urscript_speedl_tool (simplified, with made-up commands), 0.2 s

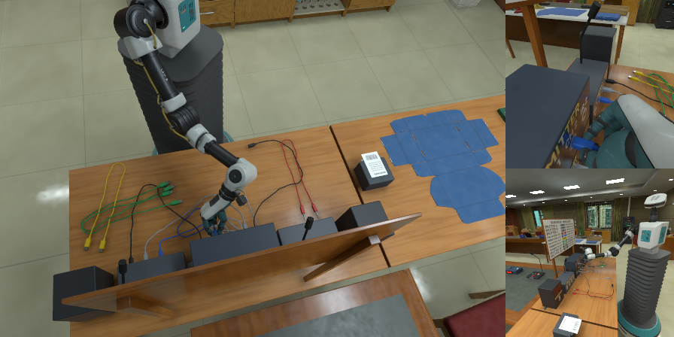R -37 1065 289, 13 82 -56, -97 0 -24, 0, tips 13 36 123, 16 58 126, 6 45 63, -10 43 56, -22 42 51. Base. Camera 1231, 7 89 45, 100 -8 0

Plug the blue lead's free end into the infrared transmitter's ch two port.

speedl(in_tool([-0.023, 0.002, -0.003, 0.00, -0.01, 0.00]), a=5)
rq_move(255)
set_thumb([0.000, 0.000, 0.000])
set_index([0.000, 0.000, 0.000])
set_middle([0.000, 0.000, 0.000])
set_ring([0.000, 0.000, 0.000])
set_little([0.000, 0.000, 0.000])
set_base([0.001, -0.001, 0.00])
